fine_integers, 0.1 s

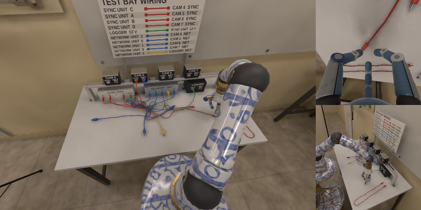R 478 -306 865, -9 -11 -99, 89 -46 -3, 32, tips 0 -24 146, 21 12 147, -21 12 146. Base. Head -8 50. Camera 16 140 1524, 64 -9 -77, -14 -99 0
47832,-30645,86520,26345,16070,-2051,3210,0,-2364,14633,2113,1174,14670,-2104,1223,14647,0,0,0,-1397,8720

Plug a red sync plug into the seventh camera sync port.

47645,-30622,85497,26042,16516,-2037,3198,0,-2371,14632,2101,1174,14675,-2082,1216,14642,6,3,1,-1400,8720
